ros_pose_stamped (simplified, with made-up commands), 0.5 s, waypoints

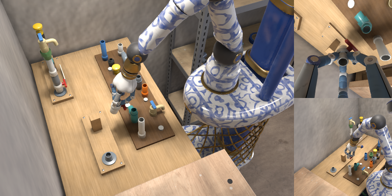R 502 -56 182, 35 -5 -94, -22 97 -13, 20, tips 0 -19 146, 16 9 146, -14 8 146. Base. Camera 681 648 1091, -25 -58 -78, -91 40 0
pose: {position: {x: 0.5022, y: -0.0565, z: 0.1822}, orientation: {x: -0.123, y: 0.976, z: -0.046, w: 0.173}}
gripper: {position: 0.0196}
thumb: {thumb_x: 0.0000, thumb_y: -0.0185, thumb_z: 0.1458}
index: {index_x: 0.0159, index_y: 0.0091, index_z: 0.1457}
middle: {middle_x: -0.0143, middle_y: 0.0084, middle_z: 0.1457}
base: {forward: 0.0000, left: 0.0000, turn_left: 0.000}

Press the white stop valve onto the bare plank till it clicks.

pose: {position: {x: 0.6149, y: 0.0870, z: 0.1686}, orientation: {x: -0.126, y: 0.992, z: 0.003, w: 0.010}}
gripper: {position: 0.0053}
thumb: {thumb_x: 0.0000, thumb_y: -0.0063, thumb_z: 0.1404}
index: {index_x: 0.0004, index_y: 0.0001, index_z: 0.1372}
middle: {middle_x: 0.0009, middle_y: -0.0006, middle_z: 0.1372}
base: {forward: 0.0001, left: 0.0000, turn_left: 0.000}
